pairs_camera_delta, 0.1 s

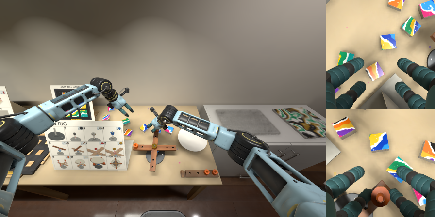R -54 110 683, -36 37 86, 71 -49 51, 41, tips 19 -29 131, 19 28 131, -19 18 134, -19 -19 134. L -220 14 663, 24 52 82, 70 49 -52, 42, tips 19 29 131, 19 -29 131, -19 -28 131, -19 28 131. Base. Head 0 43. Camera 697, 0 -73 -68

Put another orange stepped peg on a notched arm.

R: position x=+0 y=+6 z=+6 grip=-1 thumb thumb_x=+0 thumb_y=+0 thumb_z=+0 index index_x=+0 index_y=+1 index_z=+0 middle middle_x=+0 middle_y=-11 middle_z=-3 ring ring_x=+0 ring_y=+11 ring_z=-3 | L: position x=+0 y=+0 z=+0 thumb thumb_x=+0 thumb_y=+0 thumb_z=+0 index index_x=+0 index_y=+0 index_z=+0 middle middle_x=+0 middle_y=+0 middle_z=+0 ring ring_x=+0 ring_y=+0 ring_z=+0 | base forward=+0 left=+0 turn_left=+0.0
